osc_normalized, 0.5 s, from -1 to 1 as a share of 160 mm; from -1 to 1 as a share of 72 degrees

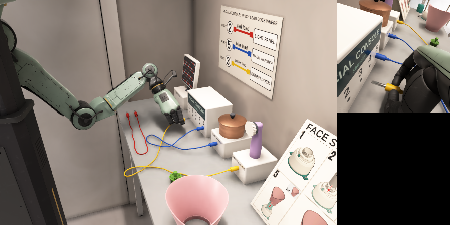R 216 -603 38, 6 -37 -93, -99 -15 0, 1, tips 22 41 128, 25 67 130, 8 54 76, -13 51 68. Base. Camera -861 -481 639, 89 -6 -45, -9 -100 -5

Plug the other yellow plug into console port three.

[0.005, -0.070, -0.040, 0.001, -0.001, -0.006, 1.00, -0.002, -0.019, 0.016, -0.009, 0.023, 0.021, 0.000, 0.003, -0.007, 0.000, 0.006, -0.006, 0.000, 0.000, 0.000]
